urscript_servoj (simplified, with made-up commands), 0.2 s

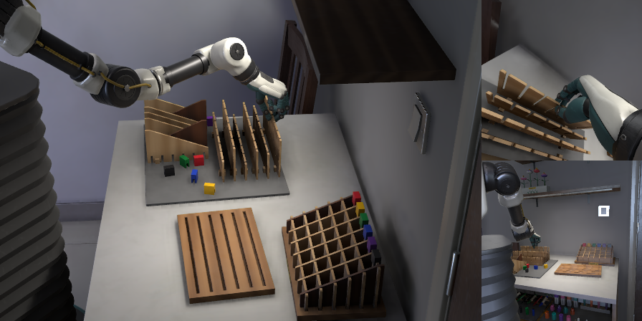R joints 38 17 53 -14 -62 44, 605 -468 120, 2 -4 -100, 67 -74 4, 0, tips 15 39 124, 24 53 125, 6 54 125, -10 40 64, -22 39 57. Torso joints 442. Base. Camera -830 -1471 1067, 67 52 -53, 61 -79 -1
servoj([0.6676, 0.2916, 0.9178, -0.2383, -1.0756, 0.7692])
rq_move(255)
set_thumb([0.015, 0.039, 0.124])
set_index([0.024, 0.053, 0.125])
set_middle([0.006, 0.054, 0.125])
set_ring([-0.010, 0.040, 0.064])
set_little([-0.022, 0.039, 0.057])
set_torso([0.442])
set_base([0.000, 0.000, 0.0000])

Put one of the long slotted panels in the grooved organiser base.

servoj([0.6682, 0.2991, 0.9887, -0.2231, -1.1423, 0.7462])
set_thumb([0.017, 0.054, 0.118])
set_index([0.022, 0.047, 0.123])
set_middle([0.005, 0.047, 0.121])
set_ring([-0.010, 0.040, 0.061])
set_little([-0.021, 0.040, 0.055])
